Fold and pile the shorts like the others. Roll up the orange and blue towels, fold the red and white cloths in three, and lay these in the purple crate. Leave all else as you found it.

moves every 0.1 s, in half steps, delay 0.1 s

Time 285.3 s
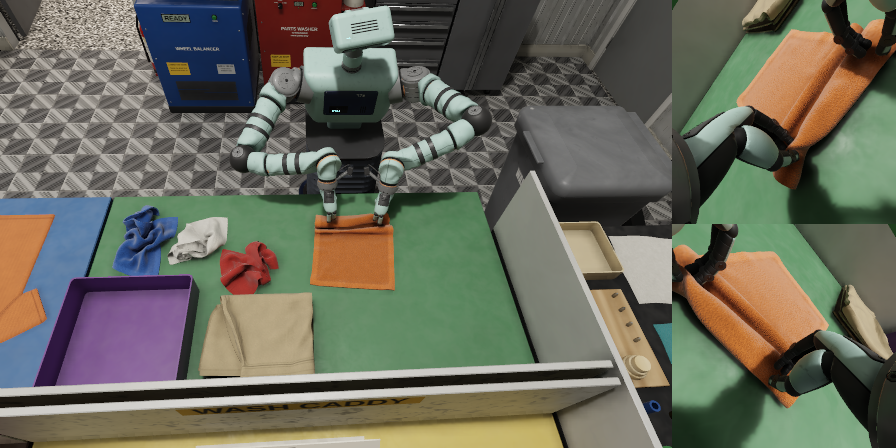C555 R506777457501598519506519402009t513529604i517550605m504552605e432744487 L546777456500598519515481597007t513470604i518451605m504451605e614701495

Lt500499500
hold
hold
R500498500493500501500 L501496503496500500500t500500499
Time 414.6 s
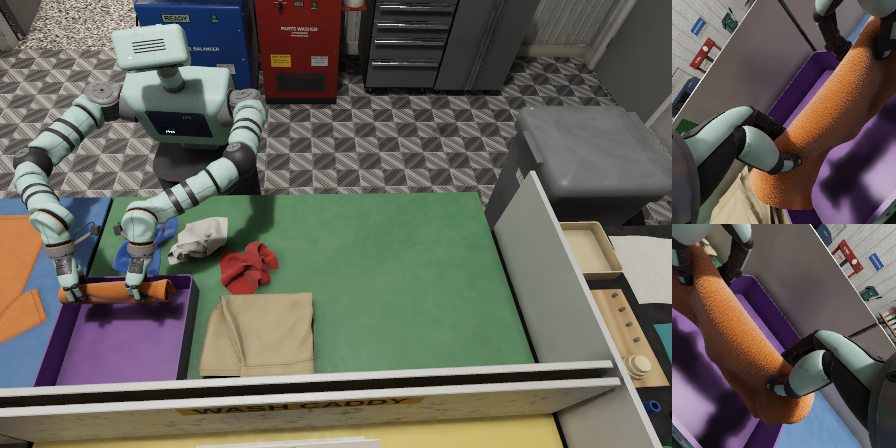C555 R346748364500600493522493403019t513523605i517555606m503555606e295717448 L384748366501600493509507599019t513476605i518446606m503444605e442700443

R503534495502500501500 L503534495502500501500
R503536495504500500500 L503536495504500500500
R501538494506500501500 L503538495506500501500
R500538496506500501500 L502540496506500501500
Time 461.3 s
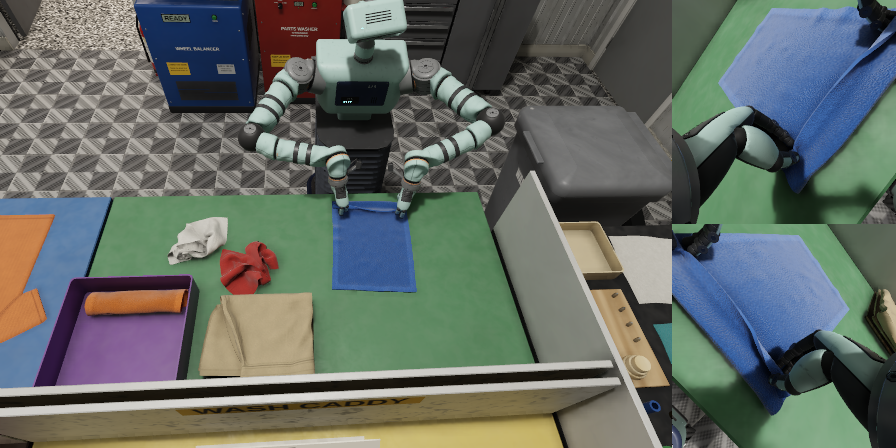C555 R516782469499596527517527405008t513529604i518550605m503550605e439730498 L566782468499596528514472595010t513472605i517450606m503450605e634715513

R500496500478500501500t500498500m500501500 L499498502476500500500
R500496500478500499500t500499500i500502500m500502500 L499496502478500501500t500502500i500498500m500498500e506504505
R500496500478500499500i500501500 L499496502478500499500
R500498500478500501500t500497500i500503500m500504500 L501496503478500499500t500504500i500496500m500497500
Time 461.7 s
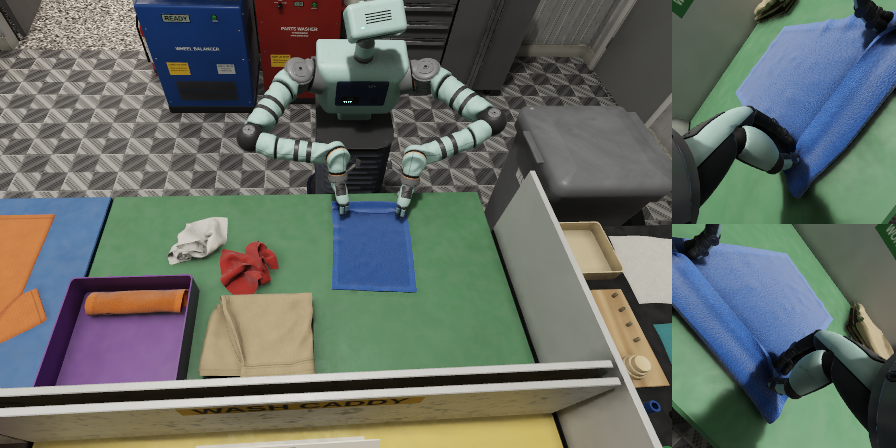C555 R516782468500599510518510402015t513525604i518553605m503553605e437732500 L566782467500600510514490599014t512474605i518447606m503447605e636717515

R499498497473500501500m500503500 L502498501473500501500
R499496497471500500500t500495500i500505500m500505500 L500496500471500500500t500504500i500496500m500496500
R501496498474500499500 L498496499476500500500t500504500i500497500m500496500
R501496498482500500500 L498496499482500500500
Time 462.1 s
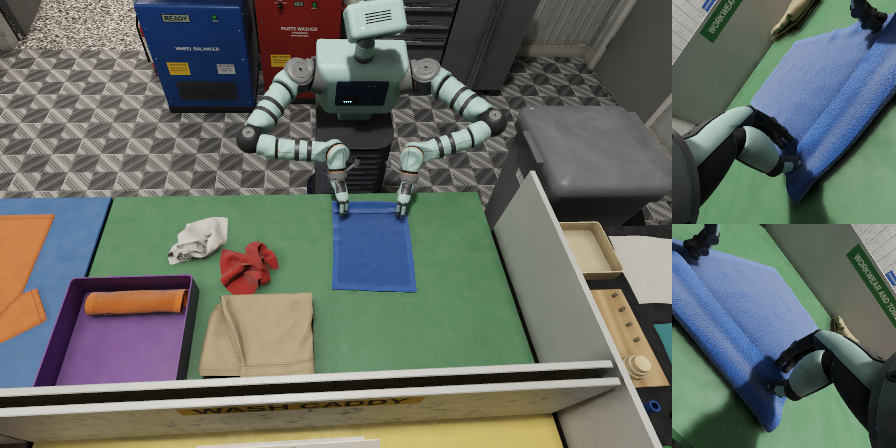C555 R516782466500600491518491402022t512522604i518557605m503557605e437735501 L566782467500600491514509599022t513478605i518443606m503444605e638720516

Lt500502500m500499500
Lt500502500
hold
R499496502
Lt501500500
hold
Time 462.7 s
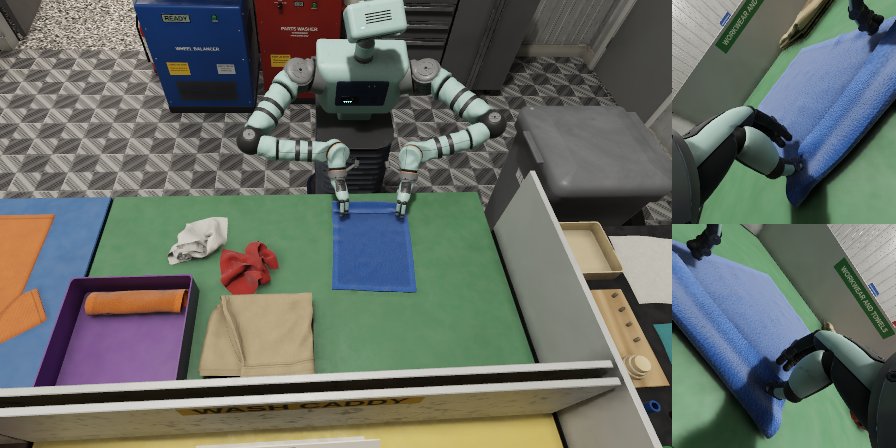C555 R516782466500599483518483403027t512520604i518559605m503559605e437737501 L566782466500599483514517598028t512481604i518441606m503441605e639722517

hold
R501490503t500499500 L498490504i500499500m500499500
R502482505i500501500m500501500 L498482508503500499500t500501500
R502478505503500499500 L498478508
R502478505t500497500i500503500m500502500 L497480507t500502500i500497500m500498500
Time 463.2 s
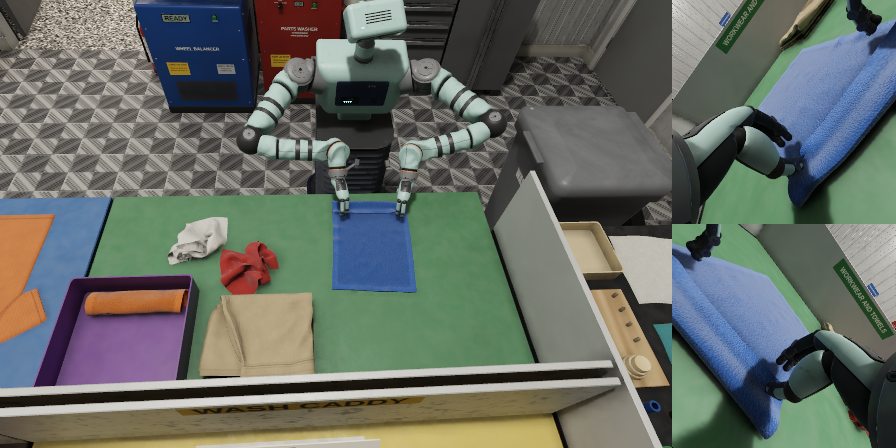C555 R516780466500599483518483403027t512519604i518559605m503560605e437736501 L566780467500599484514516598028t513481604i518441606m503440605e639721517

R505486513t500496500i500503500m500503500 L491486514t500502500m500497500
R510494520t500497500 L489492519
R511496523t500495500i500505500m500505500 L487496523497500501500t500504500i500496500m500496500
R511496523t500498500i500502500m500502500 L487498523t500502500i500498500m500498500
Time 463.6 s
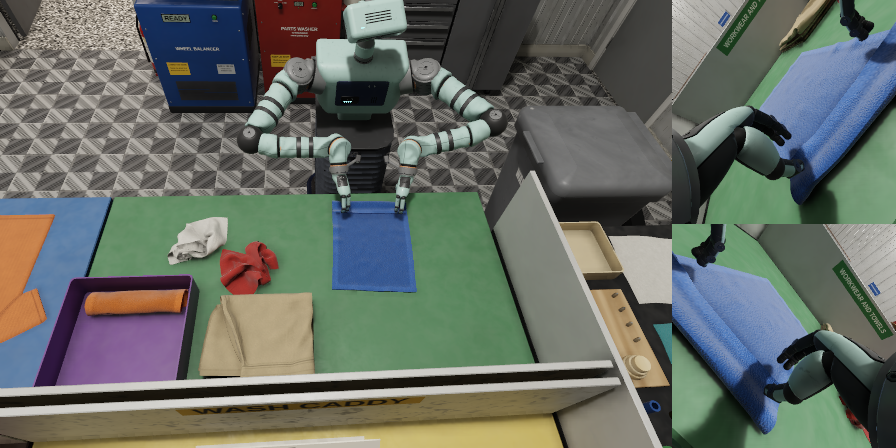C555 R517778468501599484518484403034t512516604i518562605m503562605e438735500 L565778469501599484514516598033t513483604i518438606m503438605e638720516

R513498524t500494500i500506500m500506500 L487498523t500505500i500495500m500495500
R514498522t501498500i500502500m500502500 L487496523t500502500i500498500m500499500
R512496521497500501500t501493500i500507500m500507500 L487496523498500499500t500506500i500494500m500494500e489500490
R509498522t500498500i500502500m500502500 L488498521t500502500i500498500m500499500
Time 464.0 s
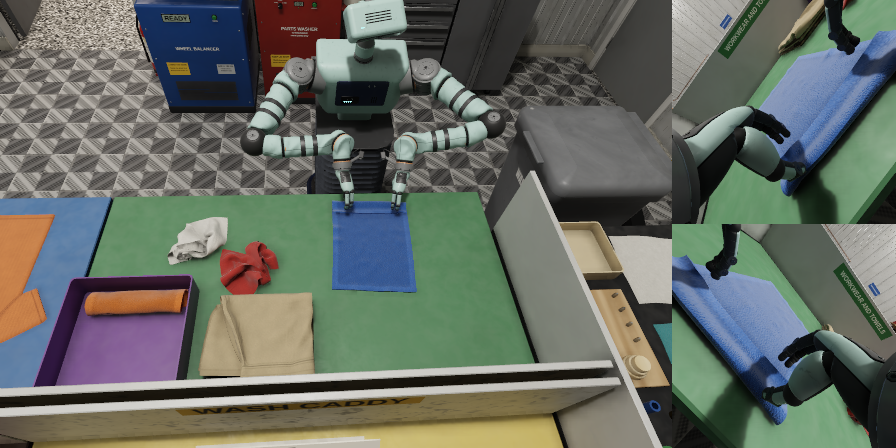C555 R520778473501599484518484403043t512512604i518567605m503568605e441736499 L562778474500599483514517598041t513487604i518434606m503434606e637721515

R506506516t500496500i500504500m500504500 L491506515t500503500i500497500m500497500
R505512509t500498500i500501500m500501500 L496514509i500499500m500499500
R502516505 L497516505
R502518505t500501500i500499500 L497516505t500499500i500501500m500501500
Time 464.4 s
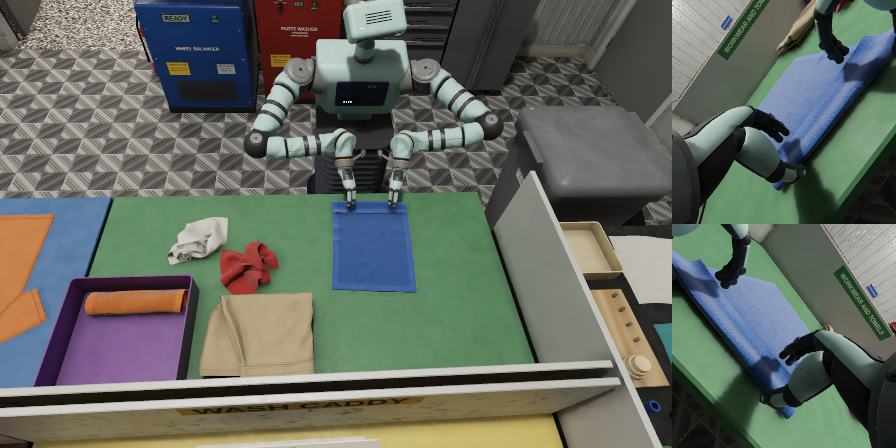C555 R522779476500599483518483403051t513508604i518571605m503571605e443738499 L560780477500598482514518597047t513490604i518430606m503431605e636722514

R502516505t500501500 L497516505t500499500m500501500
R500514504t500502500i500498500m500498500 L498516504t500498500i500502500m500502500
R501508503498500499500t500504500 L499510502497500501500t500496500
R500502500496500498500t500502500i500498500 L499504502496500500500t501492499i500504499m500503499
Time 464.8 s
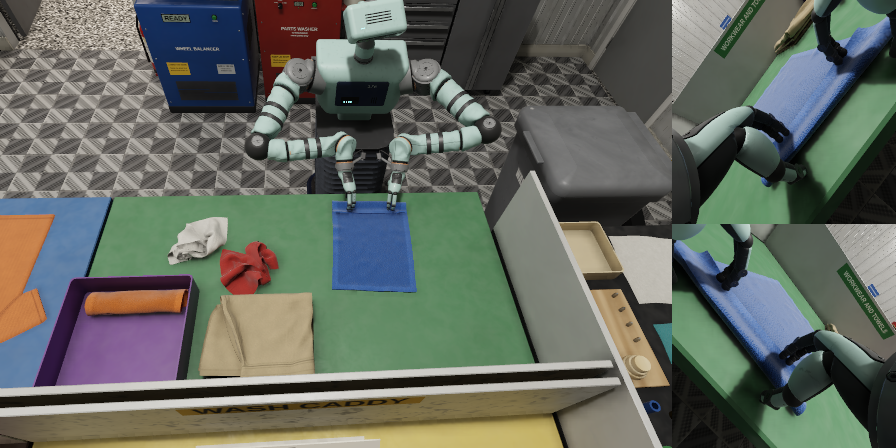C555 R522784476500599483518483403050t513508604i518570605m503571605e443741499 L560784477500598482514518597046t512490604i518431606m503432606e635726514

R499502497496500500500t500503500 L501504498494500499500t501488499i499506499m500504499
R500502496496500500500t501507500i500496500m500498500 L500504496494500499500t501492499i500504499
R500504496496500500500t501511499i500494499m500496499 L500502496494500499500t501492500i500505500m500504500
R500504496493500501500t501508499 L500502496494500499500t500497500i500503500
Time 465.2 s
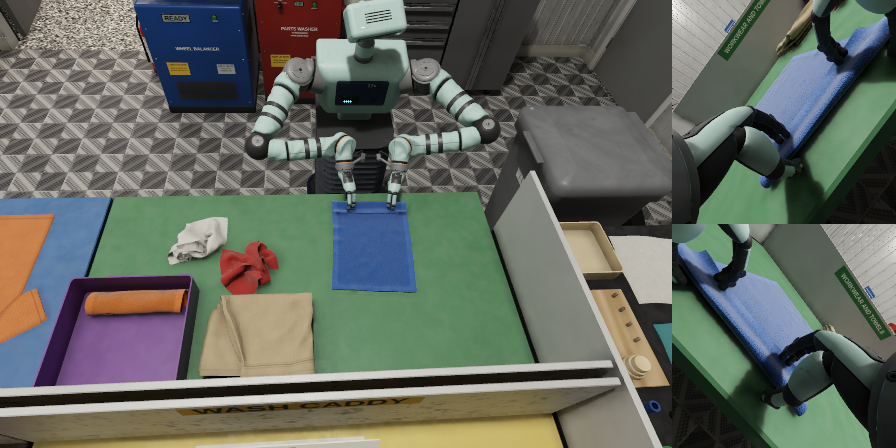C555 R522784476501598481518481403046t512510604i518568605m503569605e443742500 L560784477501598479514521597032t513481603i518437605m503435605e635727514

R500502496491500500500t501510499i500494499m500495499 L500502496493500501500t500494500i500505500m500504500
R500500496491500500500t500505500i500497500m500497500 L500502496493500501500t500494499i500505499m500505499
R498500495491500500500t500506499i500495500m500496500 L500500496491500500500t500494499i500505499
R500500496489500499500t500506499i500495500m500496500 L501500498489500499500t500495499i500505499m500504500
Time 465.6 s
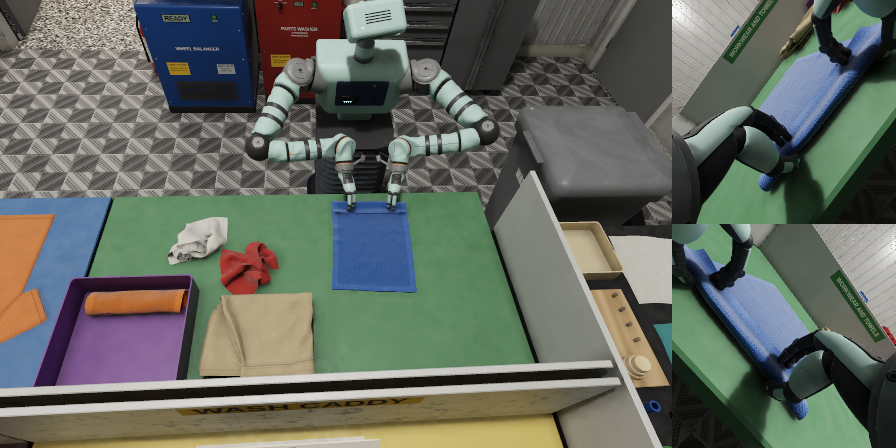C555 R522784475501597476518476405029t513521603i518561604m503564604e443743500 L560784476500597474514525596020t513474603i518442605m503440604e635729514

R499500497487500499500t500506499i500495499m500496500e502502501 L500498500489500499500m500503500
R499498497487500500500i500496500m500496500 L498498499489500499500t500497500i500503500m500503500
R499498497487500500500t500504500i500496500m500496500 L499498497487500499500i500503500m500503500e496508498
R499498497485500499500 L499500497487500500500t500497500i500503500m500503500
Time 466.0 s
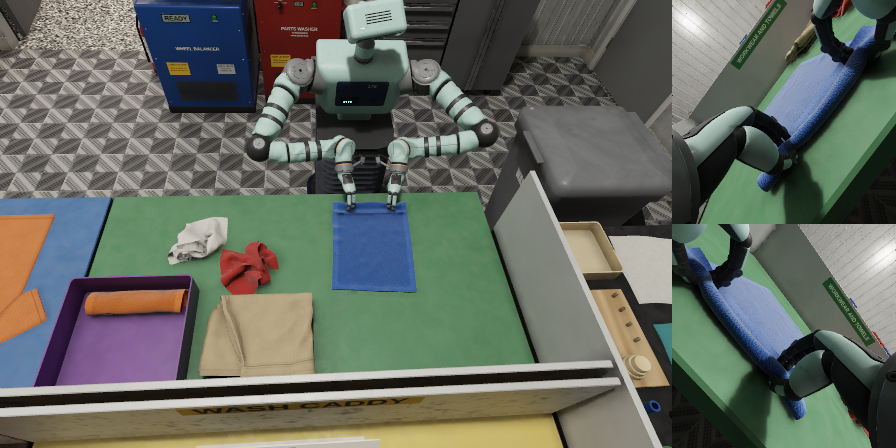C555 R522784473501595468518468407018t514527602i518556604m503559604e443744500 L560784474501594467514533593012t513470602i518446604m503444604e635731515

R499498497487500500500t500504500i500496499m500497500 L499498497489500499500t500497500i500503500m500503500
Rt500504499i500496499m500497500 L501498498494500499500t500496499i500503499m500503499
R500496500496500500500t500504499m500497499 L501498498496500500500i500504499m500503499
R501496498494500499500i500497499m500497499 L501496498493500501500t500496499m500503500
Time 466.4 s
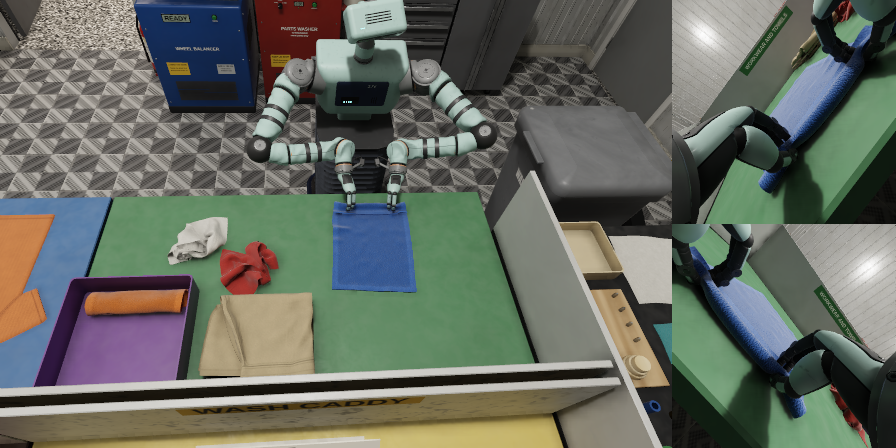C555 R522785472501592460518460410010t514531602i518552604m503555604e444746501 L560784473501592460514540591007t514468603i518448604m503447604e635733515

R499496497492500498500m500498500 L499496497491500500500
R498496499491500500500t500502500 L498496499492500498500
Ri499497500m500499500 L499496502496500500500t500496499i499504499m500503499
Rt500503500m500498500
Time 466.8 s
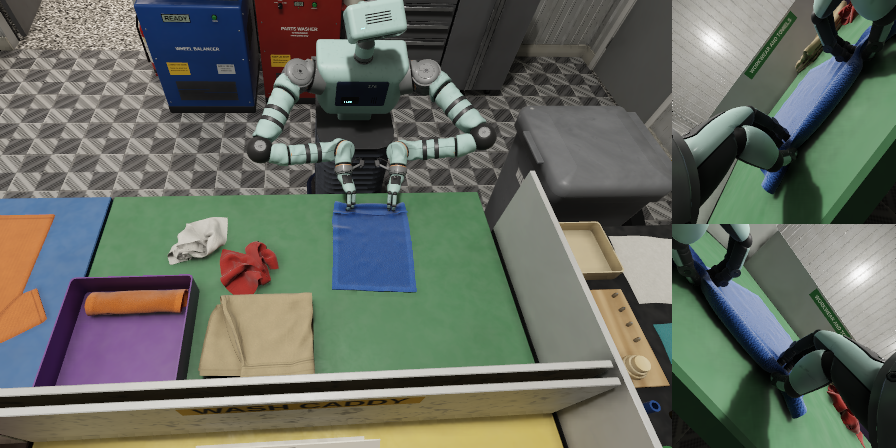C555 R522784471501589455518456412007t514532602i518551603m503553604e444747501 L560784472501589455514544588005t514467602i518449604m503449605e634735515

hold
Rt500504499i500496499m500498500 Li500505499
Rt500504499m500497500
Ri500496499
Rt500505498i500496499 Lt500495499
Ri500495499
Rm501498499 L500496500m501502500
R500492500504500500500 L501492498504500500500i500505498
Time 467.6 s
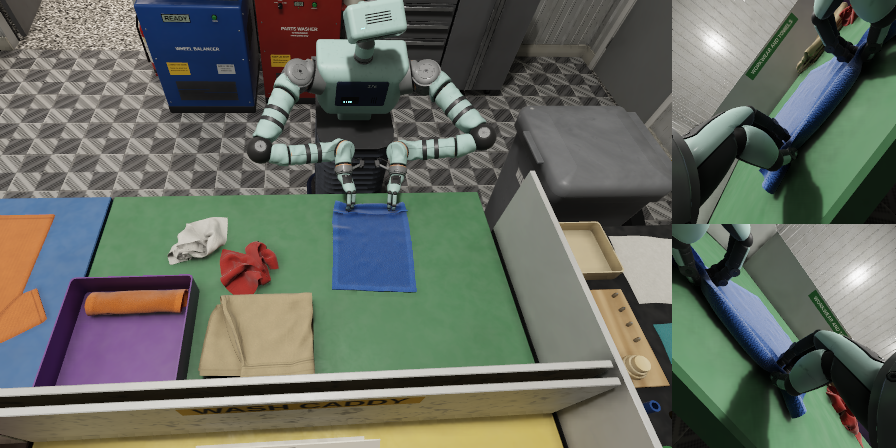C555 R522784471501589454518455412004t514533603i518549604m503550605e444747501 L560784472501589454514545588004t514466603i518449605m503450604e635735515

R500488496512500499500 L500488496512500499500t500495498i500506498m500503499
R500486496515500501500 L501488494513500500500t499494498m500503499e497468492
R499486497517500501500 L501486494515500501500e497466492
R500486496520500500500 L501486494522500499500
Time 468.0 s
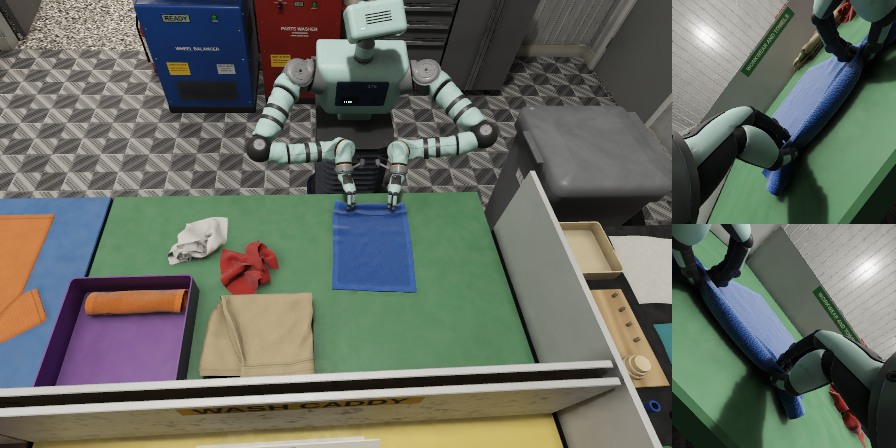C555 R522783470501592461518461409004t514532603i518548604m504550604e443744500 L560783471501592460514539591004t514467603i518450604m503451604e635731514

R500488496527500499500e498466490 L499486493529500500500
R499486493530500501500 L499486493530500501500
R499486493530500501500 L500486496529500500500t500494498
R498486495531502499500 L500486496530500501500
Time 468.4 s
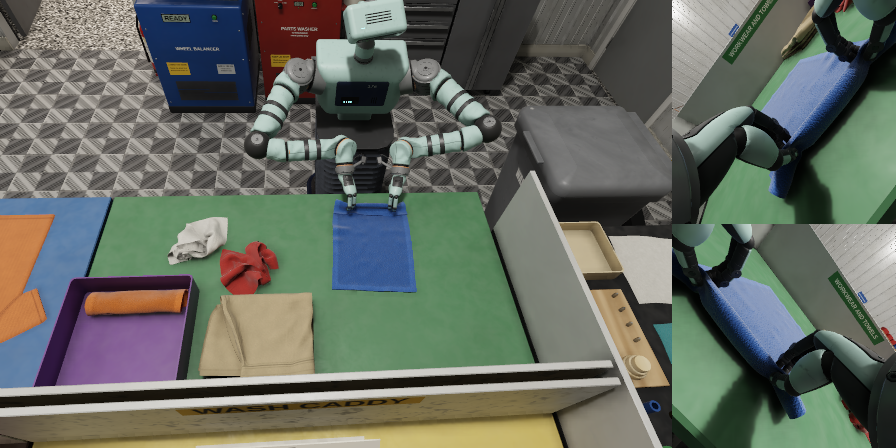C555 R522781469500598479518479404004t514532603i518548604m504550604e443738498 L560781470500598479514521597004t514467603i518450604m504451604e634723513

R499486493531500499500 L499486493531500499500
R500490491533500500500 L500490491533500500500
R500492491533500500500 L500492491533500500500
R501492494527500499500 L499492493527500499500
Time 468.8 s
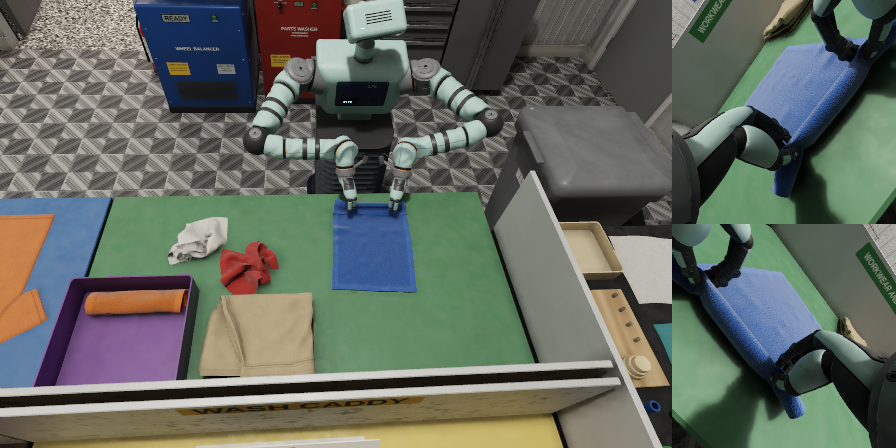C555 R522779468500600504517503402004t514532603i518548604m504550604e443732497 L560779469500600503514497599003t514467603i518450604m504451604e633716512

R500494496520500500500 L500492496522500501500
R499494497517500501500 L501494498519500502500
R499494497518500500500 L499494497518498500500
R499496497518500500500 L500496496518498500500
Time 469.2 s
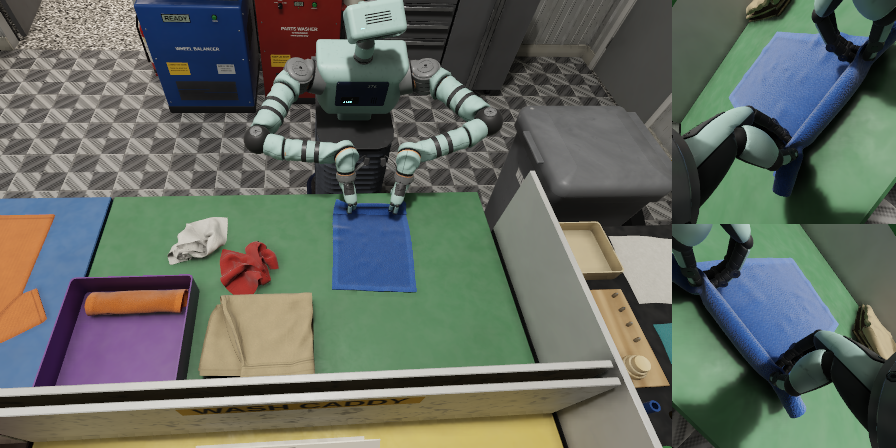C555 R522778467500598521517521404004t514532603i518548604m504550604e445730496 L560778468499598522514479597003t514467603i518450604m504452604e631713511

R500496496518500500500 L500496496518500500500
R500496496520500500500 L500496496518500500500
R500496496520500500500 L500496496518500500500
R499500493522500501500 L502500492522500499500
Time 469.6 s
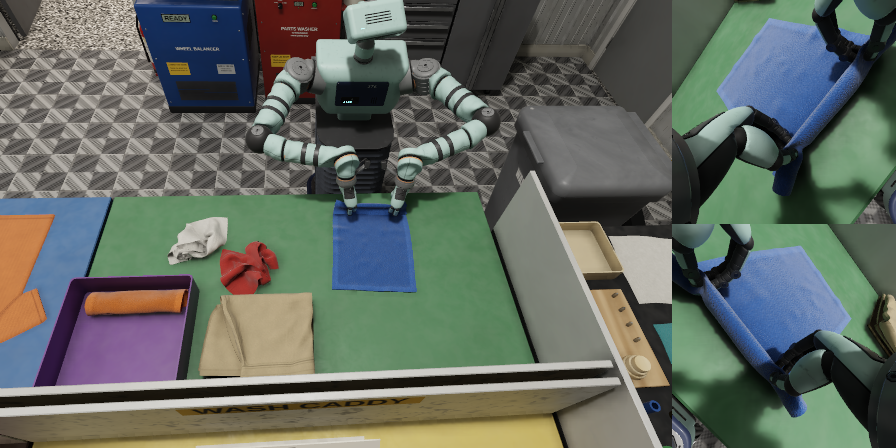C555 R522778466500594535517535408004t514532603i518548604m504550604e446728495 L560778467500594535514465593003t514467603i518450604m504452604e628713509

R498502490528500502500 L501502489529500500500
R500504487530500501500 L499504488530500501500m500502500
R500506487529500498500 L500506487529500500500
R499508493518500500500 L500508491518500500500
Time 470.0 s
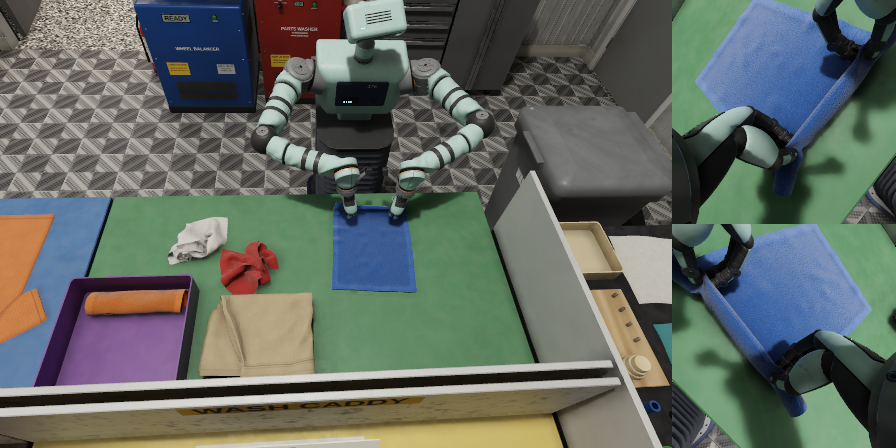C555 R522778464499584554517553417004t514532603i518548604m504550604e451728493 L560778465499584554514447584003t514467603i518451604m504452604e623714506

R499508497 L500508496t500493498
R499506497 L500506500
R501506498 L501506498i499505499
R500504500
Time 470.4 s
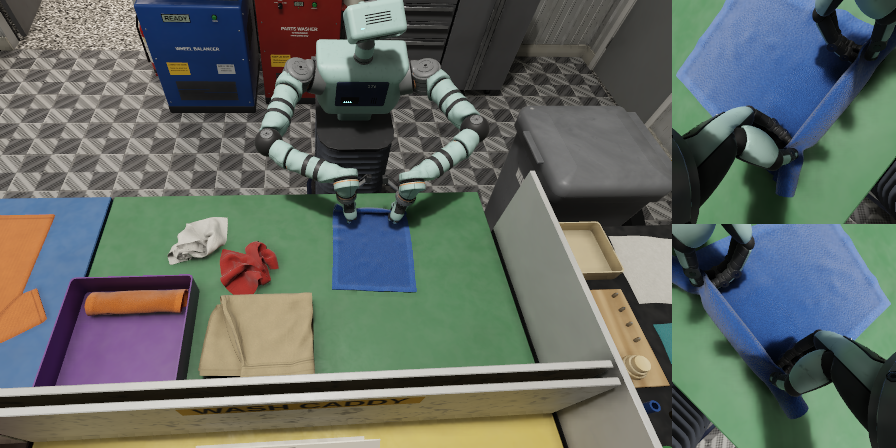C555 R522780463499580560517560422004t514532603i518548604m504550604e454729493 L560780464499580560514440579003t514467604i518451604m504452604e619716504

L500500500t500492497m500502499
Li500506498
R499496502
hold
hold
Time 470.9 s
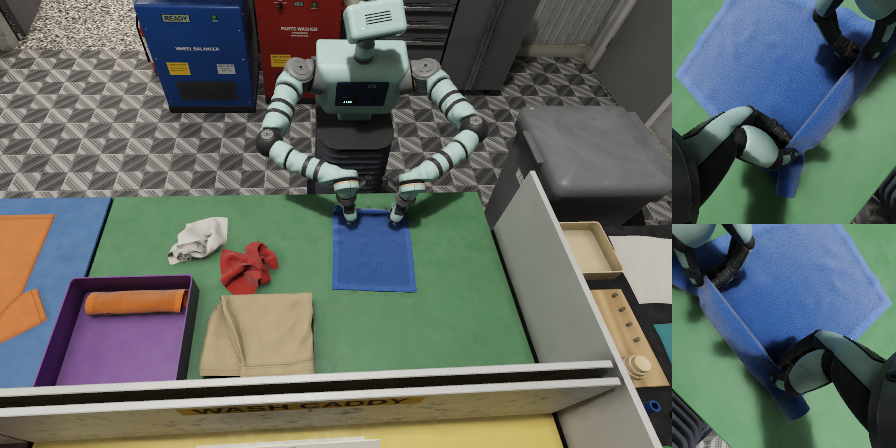C555 R522781463499580560517559421004t514532603i518548604m504550604e454730493 L560781463499580560514441579003t514467604i518451605m503452604e619717504

hold
R499494502
hold
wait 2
R499496497504500500500 L500494496504500500500
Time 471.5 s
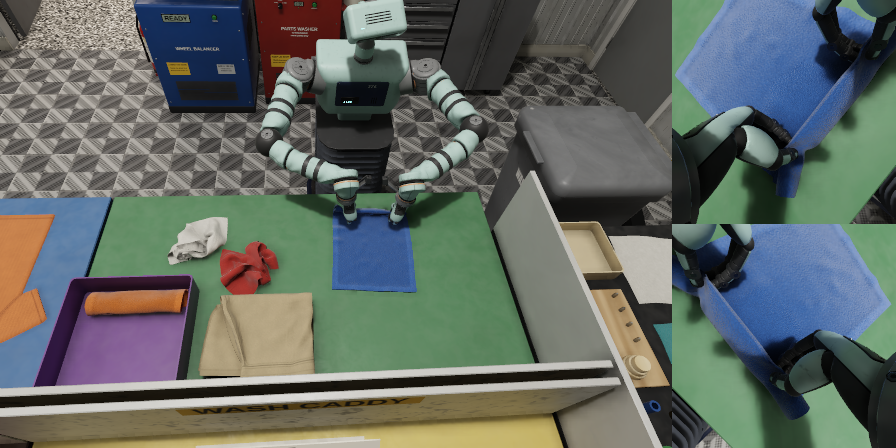C555 R522781462499580560517559421004t514532603i518548604m504550604e454730493 L560781463499580560514441579003t514467604i518451605m503452604e619717504

R499494493509500500500 L501492489508500502500
R500492491509500500500 L500492487509500500500
R501492489509500500500 L501492489509500500500
R501494489506500501500 L501494489506500501500
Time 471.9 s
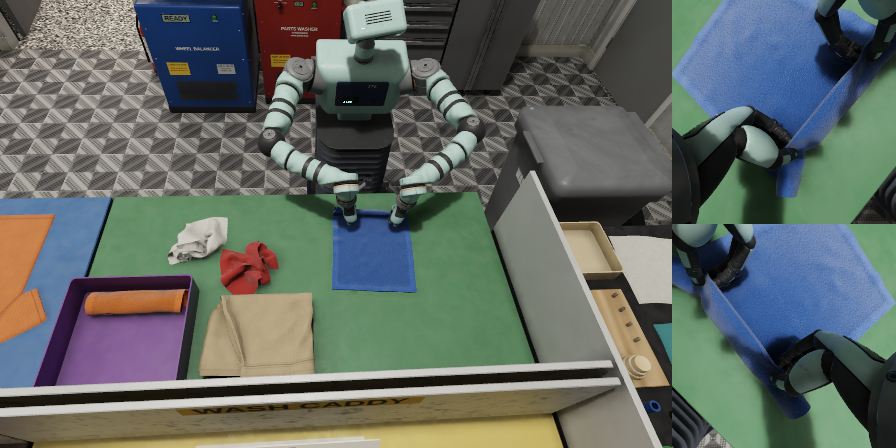C555 R522780461499577564517563424004t514532603i518548604m504550604e456729492 L560780461499577564514437576003t514467604i518451605m503452604e616717503

R500498491504500500500 L501498489504500500500
R500502491504500500500 L501500489504500500500
R499502493 L498500490
R499498497 L500500496
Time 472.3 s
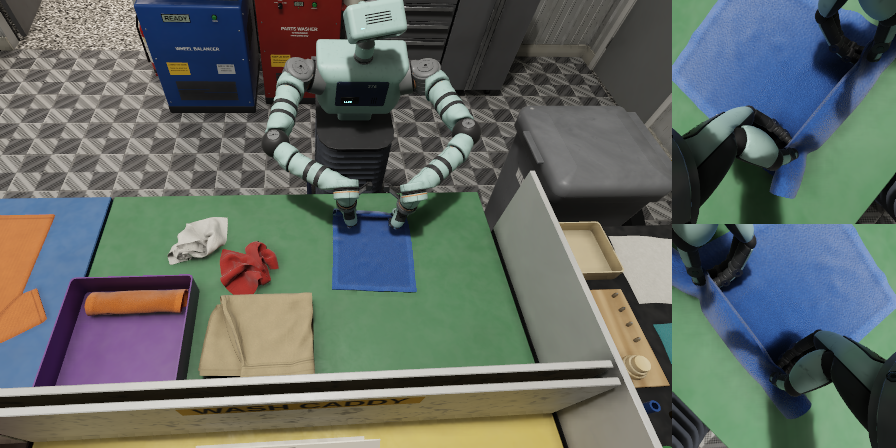C555 R522780458499574568517567428004t514532603i518548604m504550604e459729492 L560780458499574568514433573003t514467604i518451605m503452604e612718501

R500496500500500500500 L500498500500500500500
hold
hold
hold
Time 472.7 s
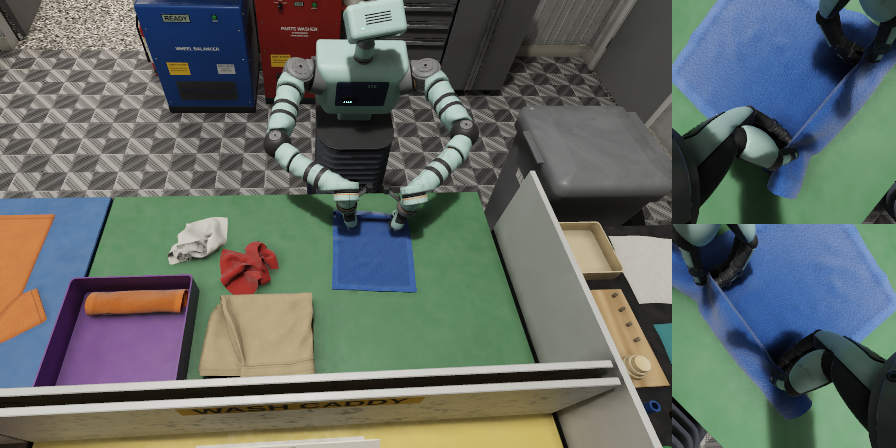C555 R523780457499573568517567428004t514532603i518548604m504550604e460729492 L560781457499573568514433573003t514467604i518451605m503452604e611719501

R497498501491500500500 L499496502494500499500t500493498i499504499m500502500
R498496499485500499500 L500496500485500499500t500494498
R501496498482500500500 L500496500480500500500t500496499i500503499m500501500
R501496498480500500500 L501498498480500500500t499502500i500499500m500498500
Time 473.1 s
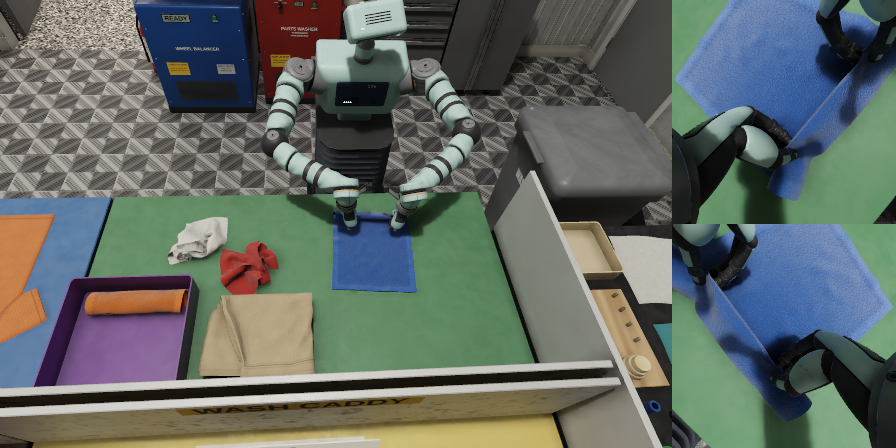C555 R522781457499578563517562423004t514532603i518548604m504550604e459729492 L560781456499578562514438577003t513468604i517451605m503453605e613718501

R499496497478500499500t499503499i500498499 L502498496478500501500t499505500i500497500m500496500
R498498495476500500500t499498501i500502501m499502501 L500498496476500500500t499505500
R498498495471500500500t499494502i500504501m499503501 L499498497473500501500t499506501i500497501m500496501
R499496497470500499500t498492502i500505501m500504501 L501498498471500500500i500497501m500497501
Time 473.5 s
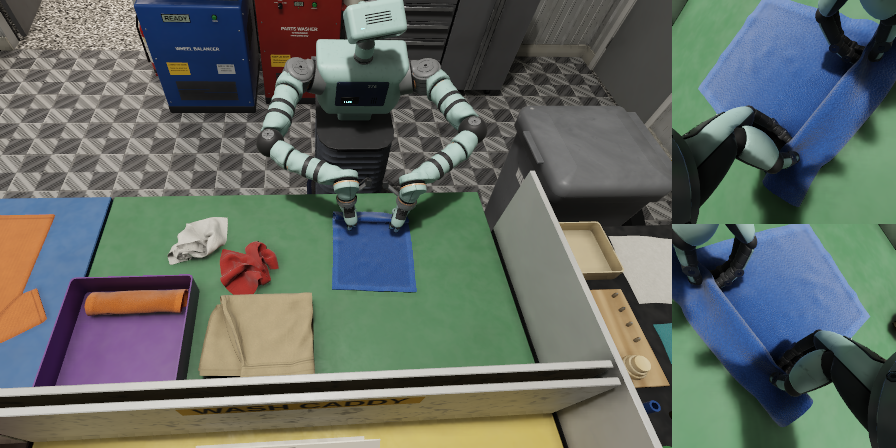C555 R522781455499588548517547414007t514531603i518550605m503551605e455730493 L560781455499588548514453587011t513472604i517448605m503449605e618717503

R501494498471500500500t499493501i500504500 L501496498471500500500i500498500
R502496496474500499500t499497500i500502500 L499496497473500501500t500502500m500498500e514496507
R500498496476500500500t500498500i500502500m500502500 L499496497476500500500i500498500m500498500
R499498497478500501500 L499496497478500499500i500499500
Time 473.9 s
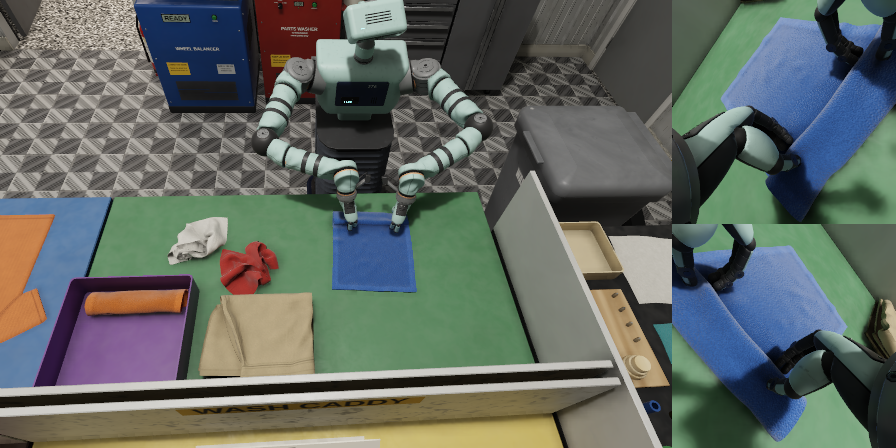C555 R523781453500596528518528406017t513524605i518554605m504554606e450731494 L560781453499596528514472595017t512476605i518446605m503446605e623716506

R498496499478500499500t500498500i500502500m500502500 L501496498478500501500t501502500i500498500m500498500
R500494500478500499500 L501496498478500501500
R502494501478500501500t500497500i500502500m500502500 L500496500478500501500t500503500i500497500m500498500
R499496502478500501500t500498500 L500496500477500498500t500502500i500498500
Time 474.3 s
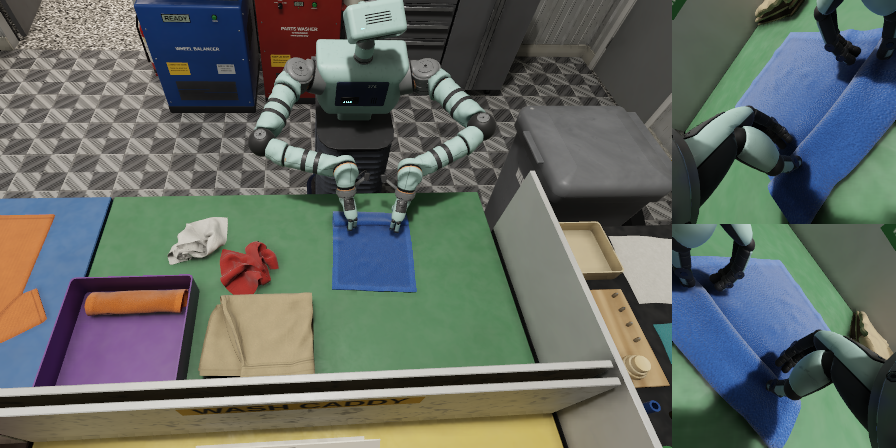C555 R523781452500599512518511402021t512523605i518556605m504556606e448732495 L560781452500599512514488598021t513478605i518444605m503444605e626716507

R498496499473500501500t500496500i500504500m500504500 L500494500472500498500t500504500i500496500m500496500
R499494497471500500500 L500494500471500500500
R500496500480500500500 L500496500482500500500
hold
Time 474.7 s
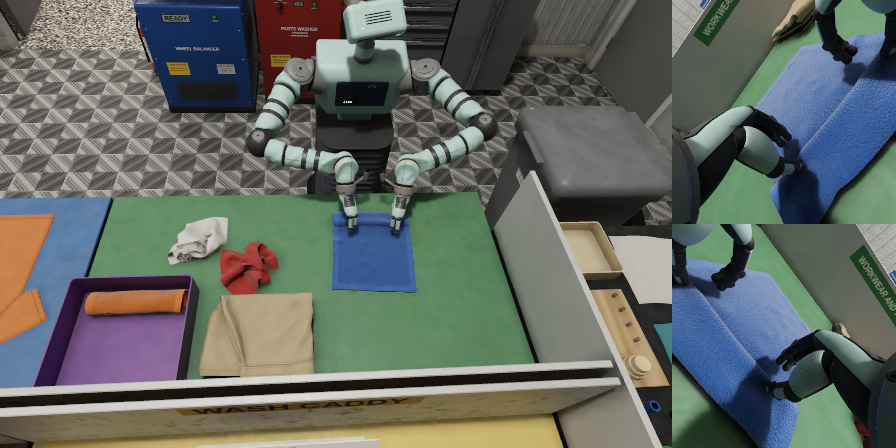C555 R522780450500600492518493402028t512519605i518560605m504560606e446734496 L560781450500600492514507599029t513481605i518440605m503440605e628719509

hold
hold
R500490504498500499500 L499490506497500501500
R499482506496500500500i500499500 L499482511496500500500t500499500i500501500m500501500
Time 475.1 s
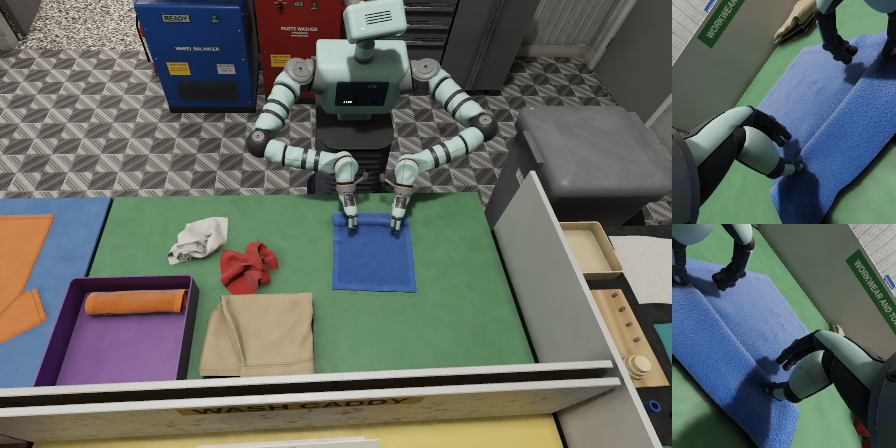C555 R523780450500600491518491402029t512518605i518560605m504560606e445735497 L560781450500600491514509599030t513482605i518439605m503439605e629719509

R498478508496500500500 L499480511494500499500
R499480511496500500500t500498500i500502500m500502500 L499482513494500499500t500502500i500498500m500498500
R500488518494500499500t500497500i500504500m500503500 L500488520494500499500t500503500i500497500m500496500
R499494526491500500500t500498500i500502500m500501500 L500492529494500499500t500502500i500498500m500498500
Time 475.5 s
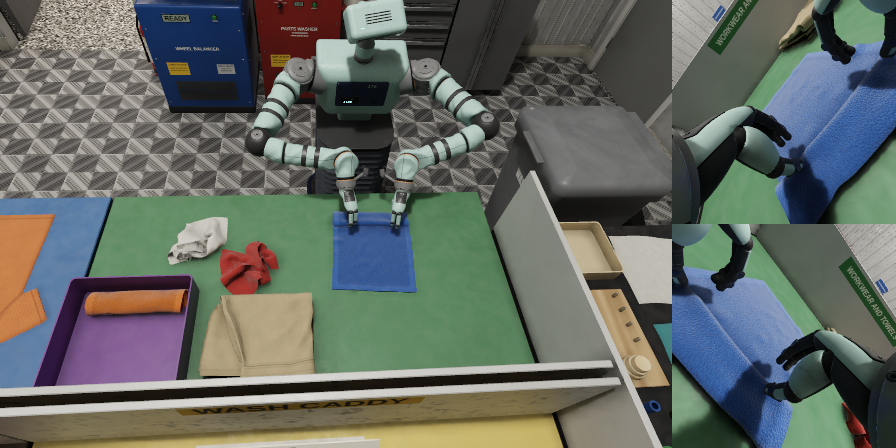C555 R523777452500599487518487402031t512517605i518561606m504561606e445734497 L560777453500599487514513598031t513482605i518439605m503439605e630718510

R498496532493500501500t501495500i500505500m500505500 L500494533494500499500t500505500i500495500m500495500
R500494533494500499500t501498500i500501500m500502500 L498496532494500499500t500502500i500498500m500499500
R500496533496500500500t500493500i500506500m500507500 L498496532496500500500t500507500i500494500m500494500
R499498530496500500500t500498500i500502500m500501500 L499498530494500499500t500502500i500499500m500499500
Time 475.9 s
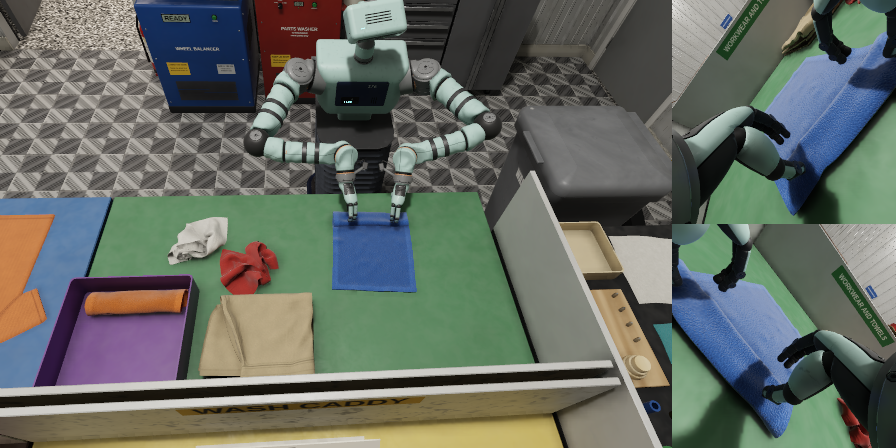C555 R522776458501598482518482403039t513514605i518565606m504565606e443735497 L560777459501598482514518597038t512486605i518435605m503435606e632719511

R500502524487500500500t500494500i500506500m500506500 L500502524487500500500t500506500i500494500m500494500e505510504
R500506518478500501500t500498500i500502500m500501500 L501506516478500499500t500501500i500498500m500499500
R500508513474500499500t500493500i500507500m500507500 L500508513474500499500t500506500i500493500m500493500
R499510511476500500500t500498500i500502500m500502500 L499510513476500500500t500502500i500498500m500498500
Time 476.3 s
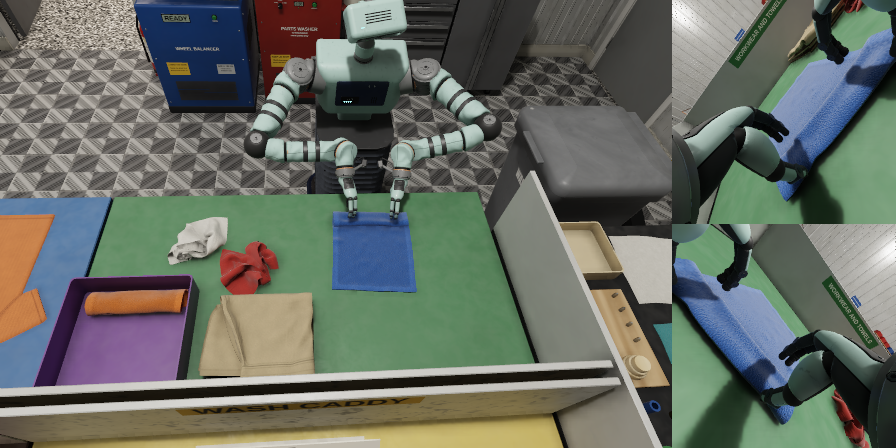C555 R522777462501595470518470406048t513509605i518570606m504570606e443738499 L560778463501595470514530595047t512490605i518430605m503431606e634721513

R500510509t500497500i500503500m500503500 L498510508t500504500i500497500m500496500
R500510504500500500500t500501500i500499500m500499500 L498512504500500500500t500501500i500501500m500500499
R499512502506500501500 L499512502504500500500
R500512500506500501500t500502500m500498500 L499510502506500501500t500499500i500502500m500503500
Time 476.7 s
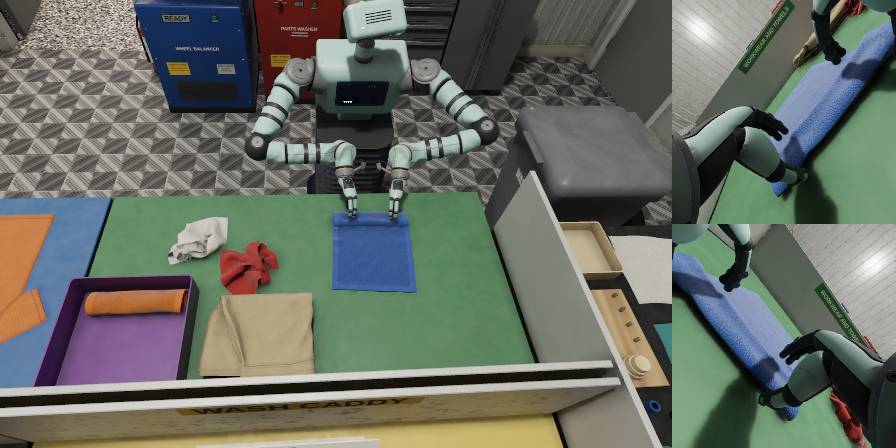C555 R522780463501593464518464408053t512506605i518572606m503572606e443743500 L560781464501593463514536592054t512494605i518428606m503427605e634727513

R500510500507500499500t500502500 L500510500509500500500i500501500m500501500
R499508502507500499500t500507500i500497500m500497499e502492496 L500510500509500500500t501494500i500504500m500502500
R500506500t500499500i500501500m500499500 L500508500t501490500i500506500m500503500
R501504498502500501500t500503500i500498500m500498500 L501508498t501493500i500505500
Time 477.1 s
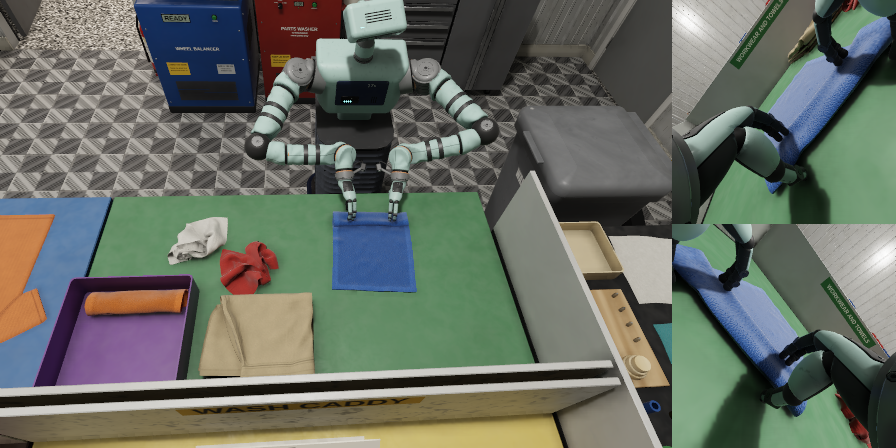C555 R522783463501595468518468407047t512510605i518571606m504570605e443742500 L560782464501595469514531594048t512491605i518431606m503430605e633727513

R499502497t501507499i500494499m500496499 Lt501491499i500506499m500505500
R499502497t501507499i500494499m500496499 L500506496498500499500t501500500i500501500m500502500
R500502496496500500500t501509499i500493499m500495499 L501504494494500499500m500502500
R500498496491500500500t500505500m500496500 L500502496491500500500t500501500i500501500m500502500
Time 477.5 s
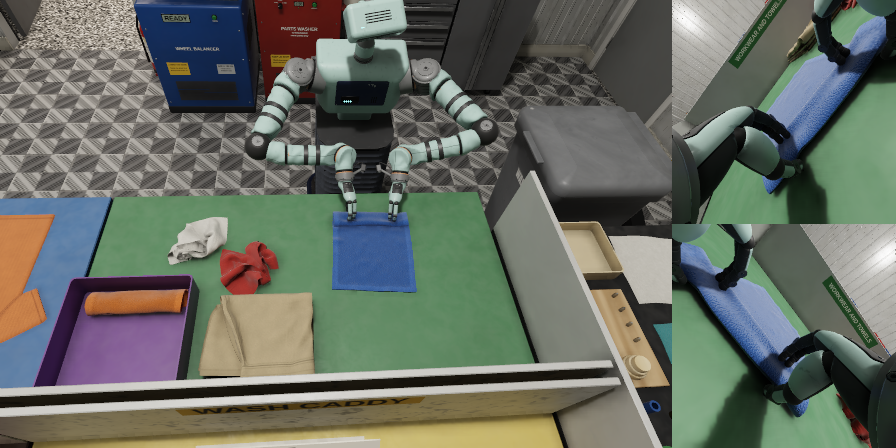C555 R522783463501595468518469407037t513516604i518566605m504566605e443742500 L560783463501595469514531594036t512483604i518436605m503434605e633727513

R500498496489500499500t500507499i500494500m500495500 L500504496488500501500t500499500m500501500
R500498496487500499500t500507499i500494500m500495500 L501504494487500500500t501494500i500505500m500501500
R499498497487500500500t500507499i500495500m500495500 L503506495485500499500t501491499i500507499m500503500e497512501
R499498497485500499500t500505499i500495499m500495500 L500504496483500499500t501491499i500507499m500504500
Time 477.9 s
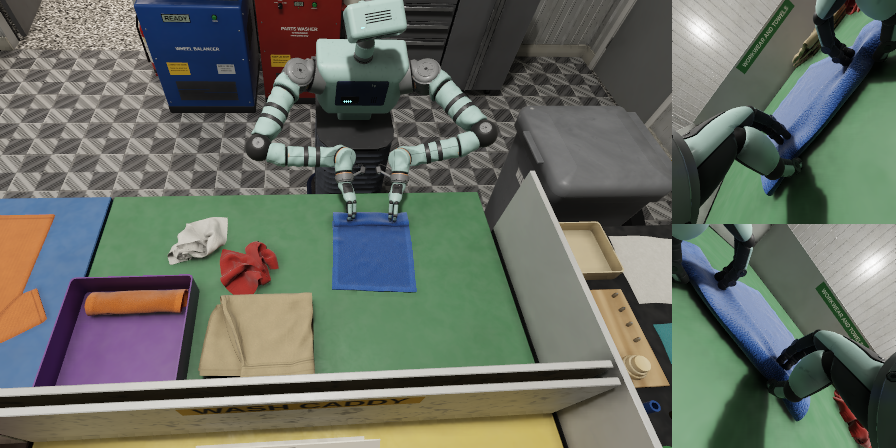C555 R522784461501592462517462409024t513523603i518559605m504561604e443744500 L560783462501593462514537592032t513481604i518438605m503435605e633729513

R501498498483500499500t500505499i500496499m500495499 L499502497482500500500t500494499i500506499m500505499
R501498498480500500500t500504499i500496499 L499500497480500500500t500495499i500505499m500504499
R501498498478500501500t500504500m500497500 L501500498478500501500t500496499i500504499m500504499
R500500500476500500500i500497500 L500500500476500500500i500503500
